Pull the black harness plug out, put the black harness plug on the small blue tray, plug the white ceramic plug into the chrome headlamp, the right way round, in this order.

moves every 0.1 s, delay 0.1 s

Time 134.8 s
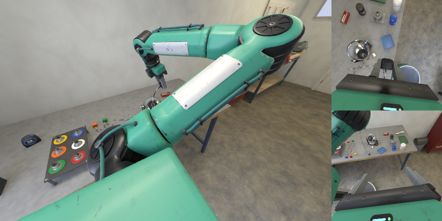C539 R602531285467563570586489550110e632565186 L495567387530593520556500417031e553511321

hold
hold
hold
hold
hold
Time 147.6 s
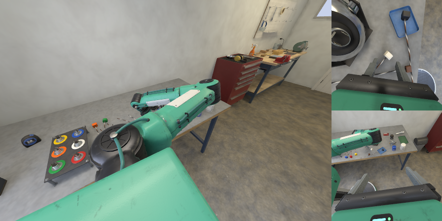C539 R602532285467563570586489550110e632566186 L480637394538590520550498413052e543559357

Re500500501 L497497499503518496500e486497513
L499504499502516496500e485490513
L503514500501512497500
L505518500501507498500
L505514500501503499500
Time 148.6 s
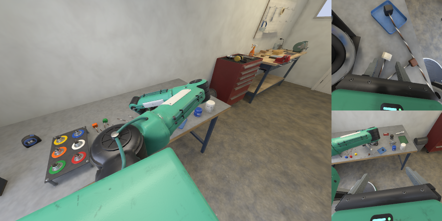C539 R602532285467563570586489550110e632566185 L481644394550586509518500402052e536562364

L499499499
hold
hold
hold
L499498498
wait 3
L504506499500501500500
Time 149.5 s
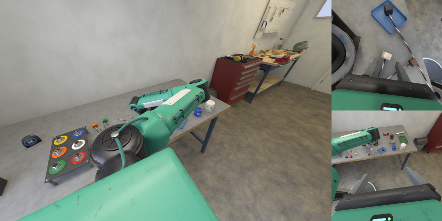C539 R602532285467563570586489550110e632566185 L481644394550586509518500402052e536562364

L509513500500503500500
L512516500500504500500
L512516500500504500500
L509514499500503500500
L506509499
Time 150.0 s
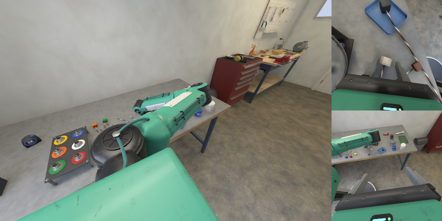C539 R602532285467563570586489550110e632566185 L486652394550586506513499401052e537566362

L503504499500501500500
hold
hold
L502501499500500499460
L502501499500500499460
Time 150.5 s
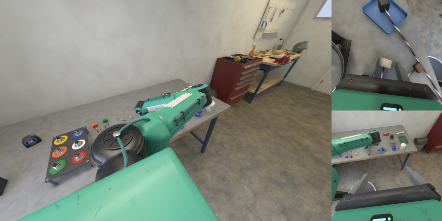C539 R602532285467563570586489550110e632566186 L487654395550587506511500401052e538567362

L501501499500500500460
L500501500500500500490
L500501500500500500490
L500501500500500500490
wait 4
L499493497
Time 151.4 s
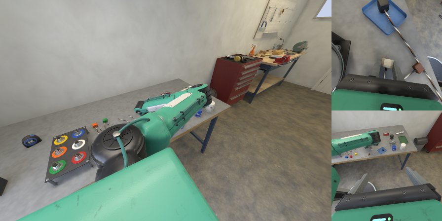C539 R602532285467563570586489550110e632566186 L487654395550586506511500401031e538567362

L497484493
L496475491498497501500
R499499497 L495471491496494502500
L495474494493491503500
L496481499491488503500
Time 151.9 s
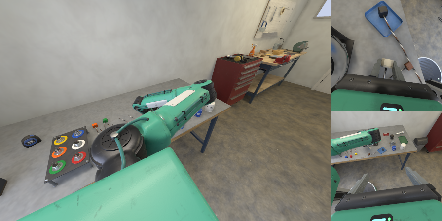C539 R602532285467563570586489550110e632566185 L486643391548588505518496402031e540561360

L497485502490486504500
L497486503490486505500
L497486502490486505500
L497486502491485505500
L497487502492485505500
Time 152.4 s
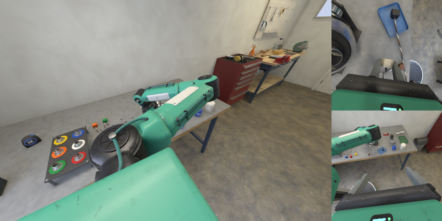C539 R602532285467563570586489550110e632566185 L484635392540592499544480412031e542555358

L497487502492486505500
L497486502492485505500
L497486502492485505500
L497486502492485506500
L497487502492485506500
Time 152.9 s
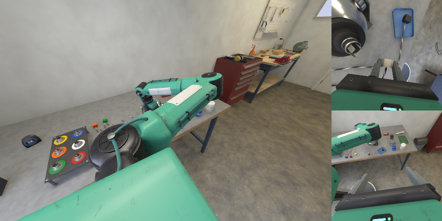C539 R602532285467563570586489550110e632566185 L482628394531595495569474432031e544552355

L497487502493485506500
L497486502493485506500
L497486502494485506500
L497486502494485506500
L497486502494484507500
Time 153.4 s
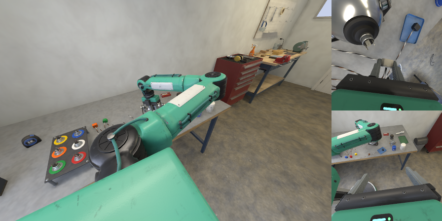C539 R602532285467563570586489550110e632566185 L481621396522597490588476459031e546551353

L497486502494484507500
L497487502495485507500
L497486502495485507500
L497486502496484507500
L497486502496484508500
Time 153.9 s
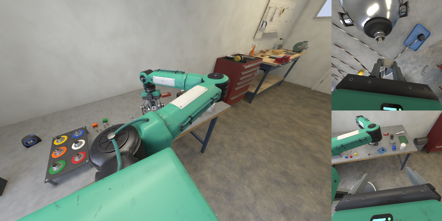C539 R602532285467563570586489550110e632566185 L480614398511598484599487493031e547551352

L497488503496485508500
L496491506496485507500
L495500512497488505500
L494508518498492504500
L496509515
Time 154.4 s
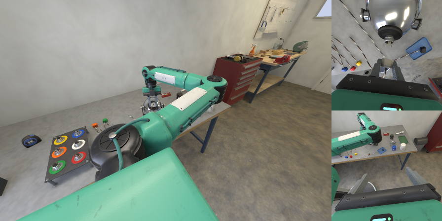C539 R602532285467563570586489550110e632566185 L478611403504598480599499516031e546554353

L498507509
L499503503501500500500
L499500500
L499499499
hold
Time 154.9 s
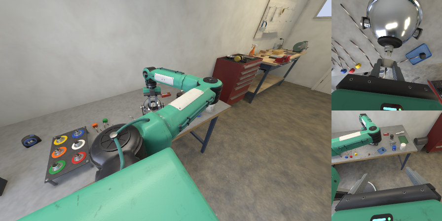C539 R602532285467563570586489550110e632566185 L477614407503598480598500518031e544557356

hold
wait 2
L499500502500498501500
L498501504500496502500
L498502504
L499502504500499500500
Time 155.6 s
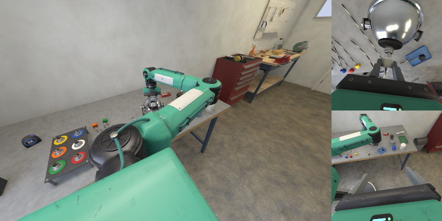C539 R602532285467563570586489550110e632566185 L477615408502598480598502521031e543558357

L499503503
L499503503
hold
L499502502
hold
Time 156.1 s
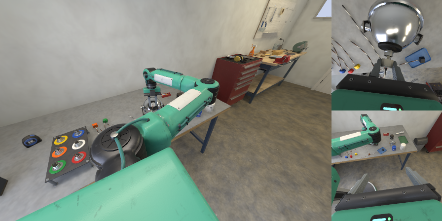C539 R602532285467563570586489550110e632566186 L476616410503598479597502522031e542559359

hold
L499504503
L498505505
L498506506
L498506506
L498507506
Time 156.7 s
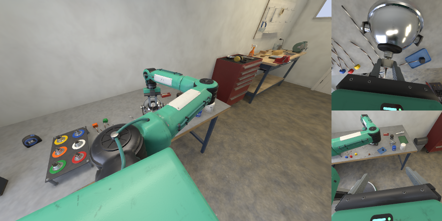C539 R602532285467563570586489550110e632566187 L476617412503598479598502522031e541560360

L498507507
L498508508
L498509509
L497510509
L497510510
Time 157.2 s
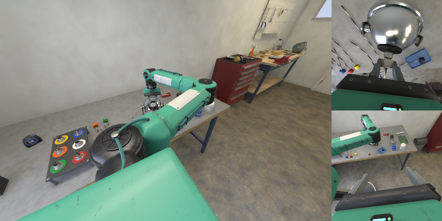C538 R602532286467563570586489550110e632566187 L476617413503598478598502522031e540560361

hold
hold
hold
L498505505
L499502502502500499500
L500500499501501498500
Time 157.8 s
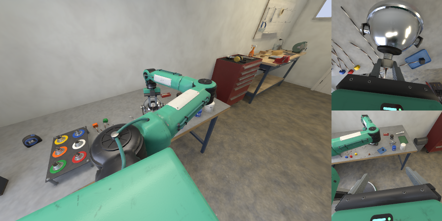C539 R602532286467563570586489550110e632566187 L476618413503598478598502522031e540560361

L500497497501501498500
hold
hold
hold
R499499497 L500498498
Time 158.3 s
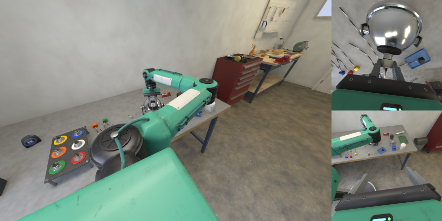C539 R602532285467563570586489550110e632566185 L476618411504598479598500521031e541559358

L499499499500500499523
hold
hold
L500499499
R500500499 L500498499
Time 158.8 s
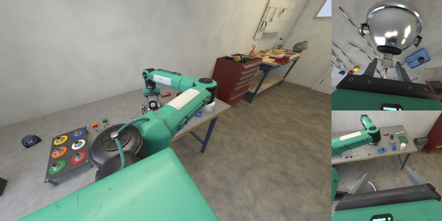C539 R602532285467563570586489550110e632566185 L476618411505598479598500521054e541559359

R500499498 L500492500
L499484501
L498476503e497487502
L498471504e496482502
L498467503
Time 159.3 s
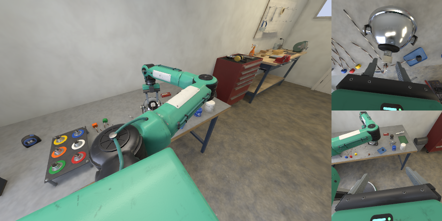C539 R602532285467563570586489550110e632565185 L476610413505598479598500521054e540555360

L498465502e496475500
L499468502e495469499
L499473501e495475499
L499481500
L499488500
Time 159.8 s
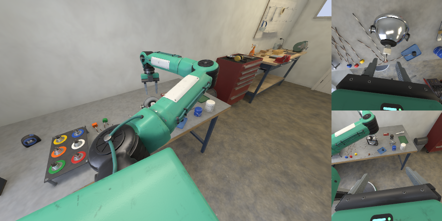C539 R602531285467563570586489550110e632565186 L475593415505598479598500521054e537541360

L500493500
hold
L499498498
hold
hold
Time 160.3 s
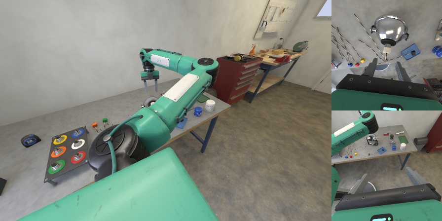C539 R602531285467563570586489550110e632565185 L475591415505598479598500521054e537540360

hold
hold
hold
hold
hold
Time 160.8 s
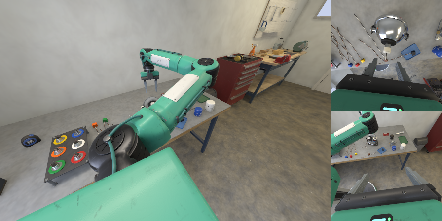C539 R602531285467563570586489550110e632565185 L475591415505598479598500521054e537540360

hold
hold
hold
hold
hold
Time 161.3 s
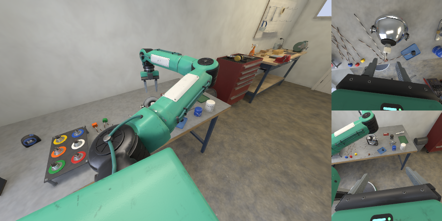C539 R602531285467563570586489550110e632565185 L475591415505598479598500521054e537540360

done
